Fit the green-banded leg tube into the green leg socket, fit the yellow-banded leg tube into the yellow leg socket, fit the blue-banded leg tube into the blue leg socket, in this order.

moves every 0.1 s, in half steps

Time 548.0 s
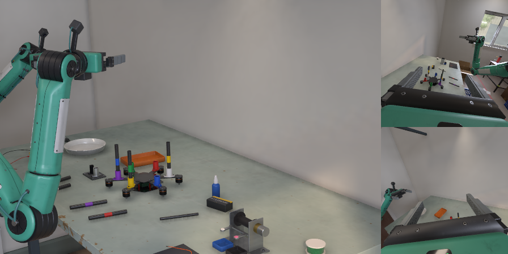C517 R442575666537507593593500463110e401660599 L390600777566507426425499433110e284657825

R497498500500500500495 L497498500
R499502507497502503500
R503508517493506507491
R507518530486512511500
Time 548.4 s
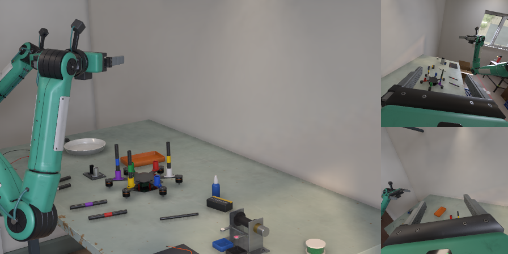C517 R443577668539511591592502461096e401659598 L390600777566507426426499433110e284657825

R510528541482518515491
R513536547479522518500
R513540550479522521490
R514544551477522523500
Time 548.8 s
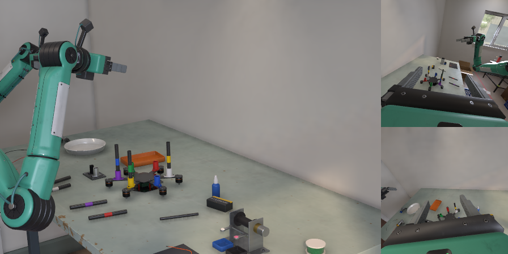C517 R446585678549531582584508447077e402649591 L390600777566507426426499433110e284657825

R514548551477522523490
R513550550476524521500
R511554548476524521490
R508548540480520517500
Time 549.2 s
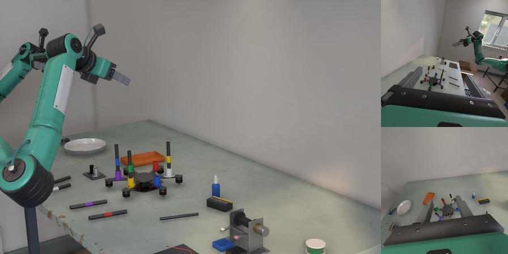C517 R450596688555552566573509432057e405629582 L390600777567507426426499433110e284657825

R504536527487514513500
R501526521490508510500e494392475
R504524513491510508500e478360466
R506526509491512508491e463324472
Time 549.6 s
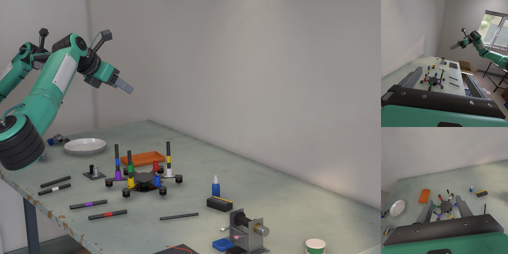C517 R451602692556559558567509426057e404604576 L390600777566507426426499433110e284657825

R501536518489512511500e470306504
R501550533484512515500
R503564540482516518494
R504582538480518520500
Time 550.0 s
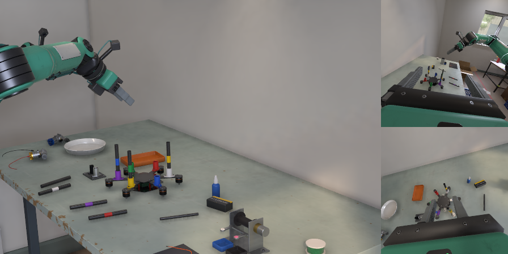C517 R453615698554572543557507418042e401567582 L390600777567507426426499433110e284657825

R504598535480520520500
R503606525480520520500
R499606518482518518500
R497590508486514514500 L496498499
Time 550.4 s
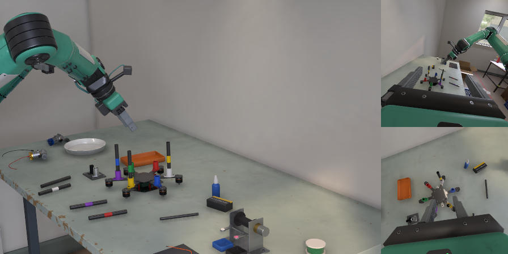C517 R454637703548584525544502410042e409553604 L390600777566507426426499433110e284657825

R496570501490508510500
R496542499496504504500
R496522499
R497508500
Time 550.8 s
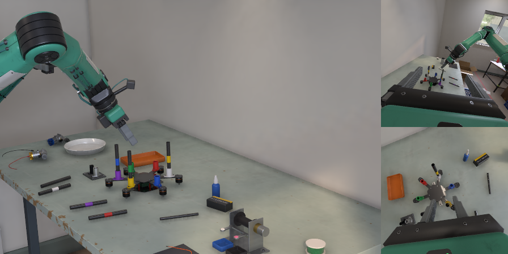C517 R453646703546586521541500409042e414553611 L390600777566507426426499433110e284657826

R497502500
hold
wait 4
R496496499
hold
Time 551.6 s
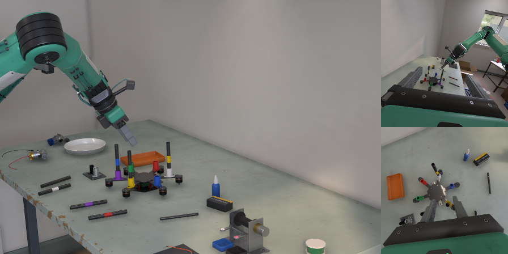C517 R453646703546586521542500409042e414554611 L390600777566507426425499433110e284657825

hold
hold
R501516499
R506536497499500499492
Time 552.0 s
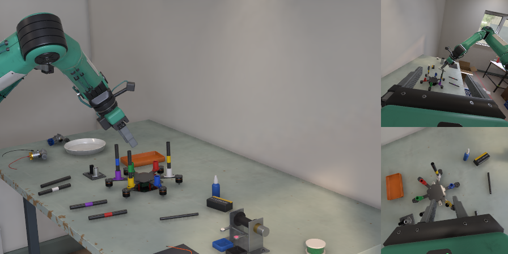C517 R454648703546586521542500409042e414554611 L390600777566507426425499433110e284657825

R507556496
R503562497499500499485
R500554497
R499538499500500500500
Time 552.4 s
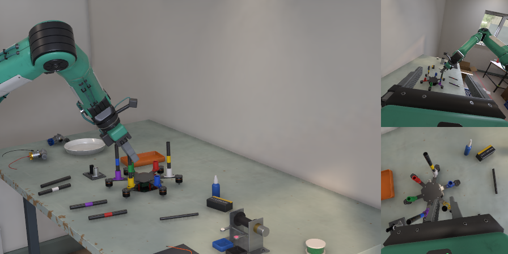C517 R455660702546586520541499409026e419559615 L390600777566507426426499433110e284657825

R497524500
R497514500
hold
R497500500500500500497
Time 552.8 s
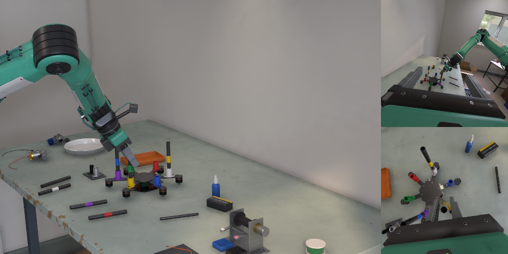C517 R455663702546587520541499409026e420561616 L390600777566507426426499433110e284657826

R497498500500500500473
hold
hold
hold
hold
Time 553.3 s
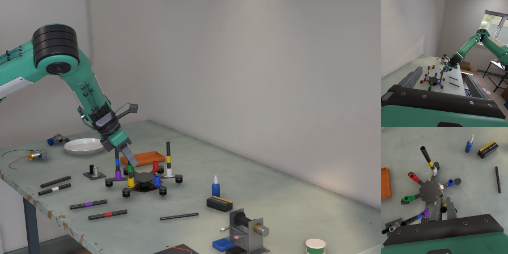C517 R455663703546587520541499409011e420561616 L390600777566507426426499433110e284657825

hold
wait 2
R497484500
R497472500
R497466500
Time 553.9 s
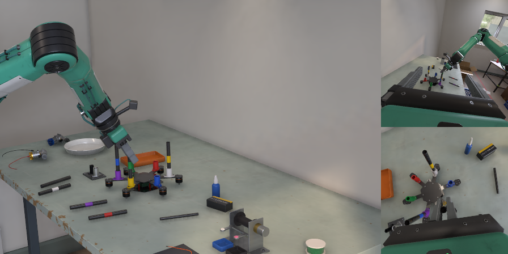C517 R455661703546587520541499409011e419560616 L390600777566507426425499433110e284657825

R497466500
R497456506500498500500
R494448517500496500500
R491454548500492500500
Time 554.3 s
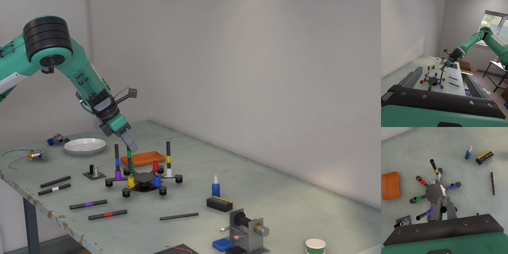C517 R454651705545586521543500410011e417556614 L390600777566507426425499433110e284657825

R488466576500486500500
R487480598500482500500
R485488602500480500500e524502581
R484500598500480500500e528516576
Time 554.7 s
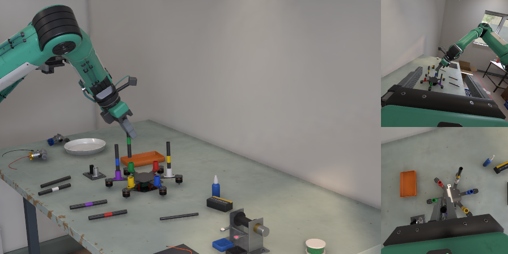C517 R452648725542587526554499416011e419552629 L390600778566507426425499433110e284657825

R486510588501482501500e528528568
R488514565501488501500e527536550
R493518541500492500500e521532533
R497516517
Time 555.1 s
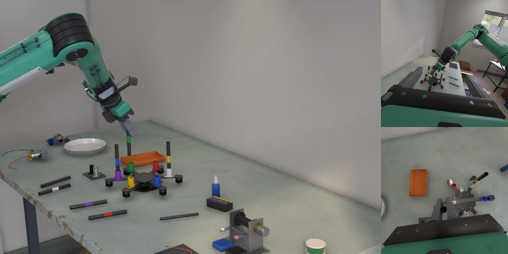C517 R451651737540587529561499420011e424557640 L390600778566507426426499433110e284657826

R497512506
hold
R499502499
hold
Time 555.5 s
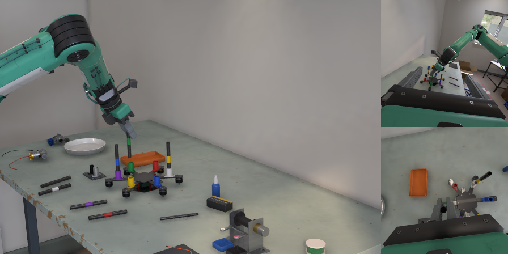C517 R451652738540587529561499421011e425558641 L390600777566507426426499433110e283657826

hold
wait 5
R500500497
R503504497503500500500
R503508497
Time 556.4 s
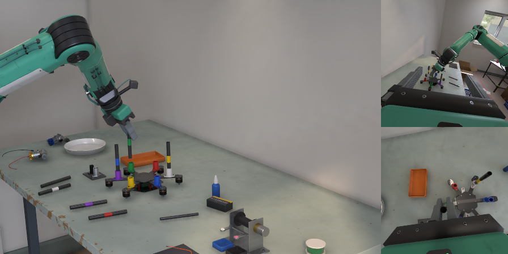C517 R451653738540587530561500421011e425559641 L390600777566507426425499433110e284657826

R500508497
R499506499
R497506500
R497508500
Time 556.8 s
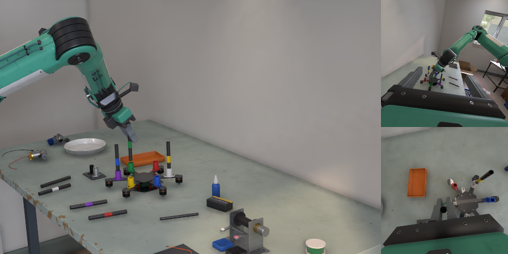C517 R451655737540587530561500421011e425560641 L390600777566507426425499433110e284657826

R499508499
R499506499
R499506499
R497506500
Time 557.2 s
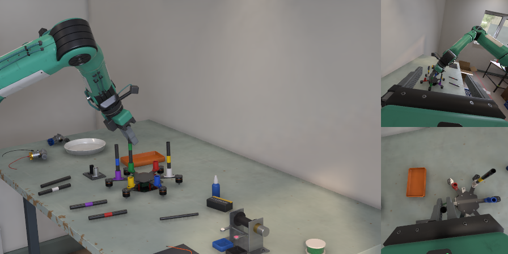C517 R452657737540587531561500421011e426561641 L390600777566507426425499433110e284657826

R497506500
R499508499
R499508499
R499508499
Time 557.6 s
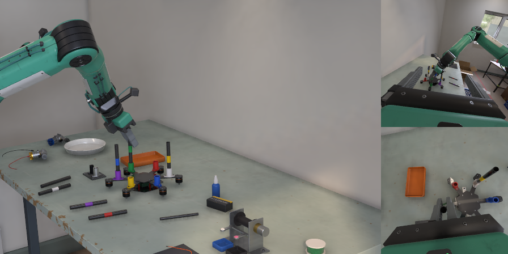C517 R451659738539587531561500421011e426562642 L390600777566507426426499433110e283657825

R499508499
R499510499
R499510499
R499510499
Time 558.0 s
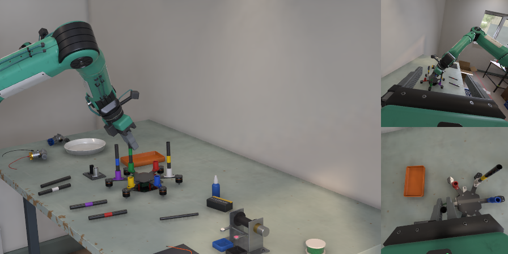C517 R452662738539587531561500421011e427563643 L390600777566507426426499433110e283657825

R499510499
R499510499
R499508499
R499506499
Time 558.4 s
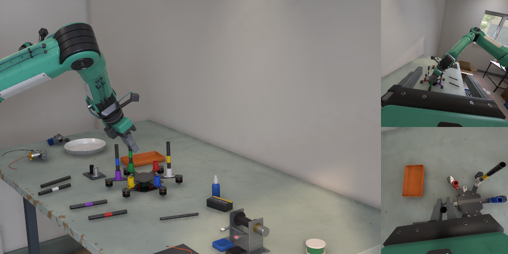C517 R451663738540587531561500421011e427564643 L390600777566507426425499433110e283657825

hold
hold
hold
R499498499
hold
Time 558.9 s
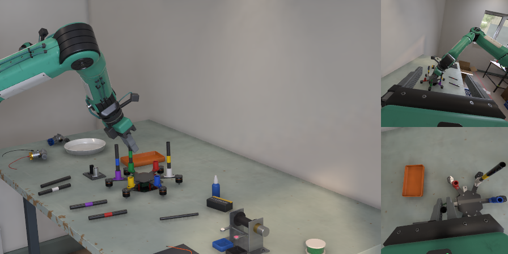C517 R451663738540587531561500421011e427564643 L390600778566507426425499433110e284657825

hold
hold
R499498499501500499531
hold
hold
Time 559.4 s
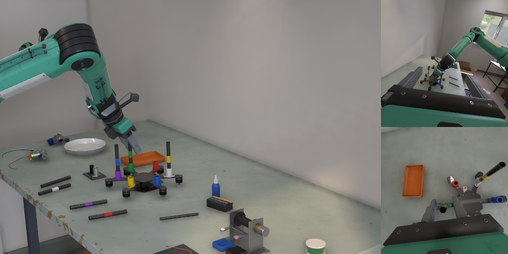C517 R452663737540586531561500421042e427564643 L390600777566507426425499433110e284657826

hold
R497492500
R497476500
R500454497
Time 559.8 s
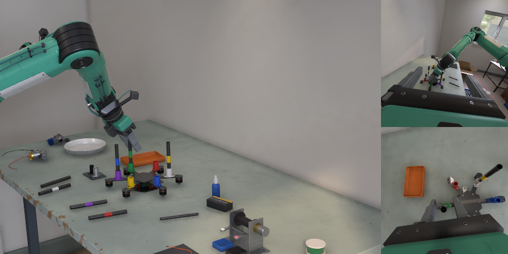C517 R452660738540586531561500421042e427563643 L390600778566507426425499433110e284657826

R506432494
R523426486499504501500
R555440473499510501500
R581464462500516500500
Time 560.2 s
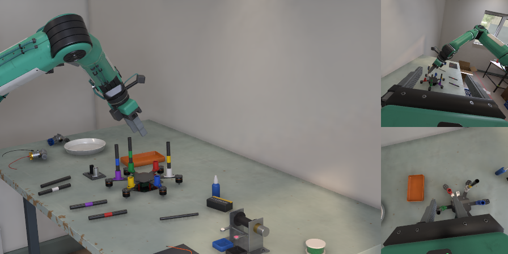C517 R457648735540587529559500419042e424558637 L390600777566507426425499433110e283657825

R594486455501518499500
R594500455500518497500
R588514458499516499500
R572526465500512500500e514530500
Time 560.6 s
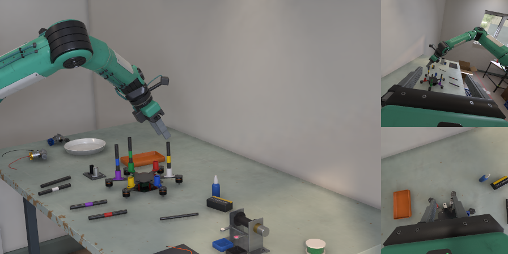C517 R479649724544587523547500412042e425560633 L390600777566507426426499433110e283657825

R544536479501508499500e516532504
R518534490501506499500
R503524497
R499512499
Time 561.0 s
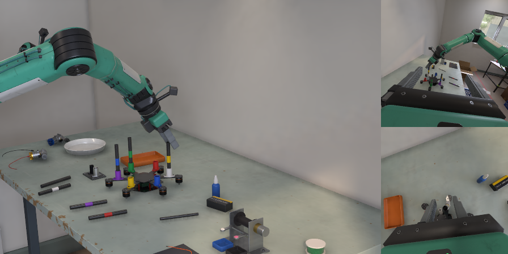C517 R483656722545586522544500410042e427565633 L390600777566507426425499433110e283657825

R497504500
R497500500
hold
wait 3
R496496501
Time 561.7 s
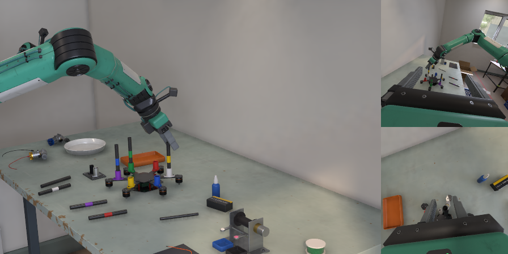C517 R483656722545586522544500410042e427565633 L390600777566507426426499433110e283657825

hold
hold
hold
R497512500499500499500
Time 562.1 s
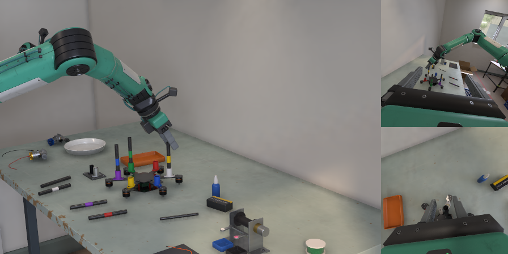C517 R483656723545586522544500410042e427565633 L390600777566507426426499433110e283657825

R497526500499500499487
R497530500
R496524499500500500485
R496516499
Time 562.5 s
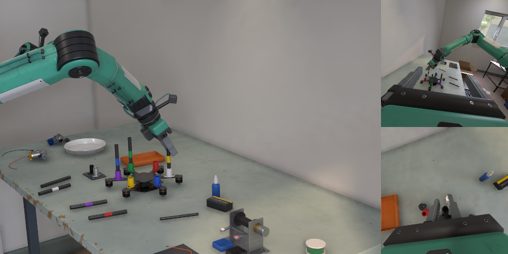C517 R483662723546586522544500410024e428567636 L390600777566507426426499433110e283657825

R497510500
hold
hold
hold
R497498497499500499476
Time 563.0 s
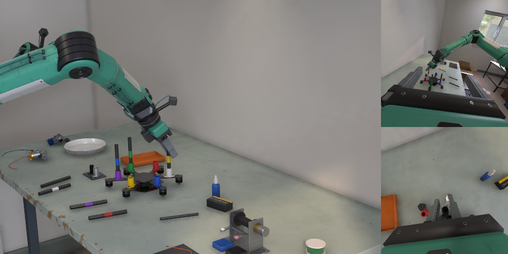C517 R483663723546586522544500410024e428568636 L390600777566507426425499433110e283657825

hold
R497496500500500500500
hold
hold
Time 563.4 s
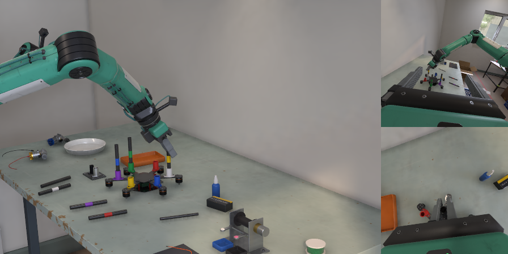C517 R483663722546586521544499410011e428568636 L390600777566507426425499433110e284657825

hold
R497494500
R497492500
R497482500
R497476500
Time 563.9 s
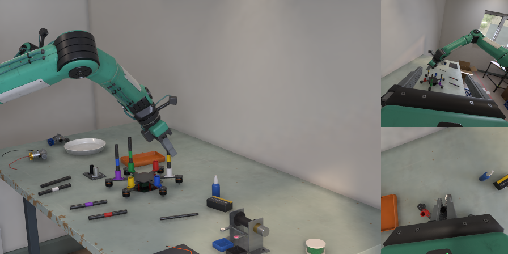C517 R483662722546586522544499410011e428567636 L390600777566507426426499433110e283657825

R497470500
R496464499
R492454497
R484448490
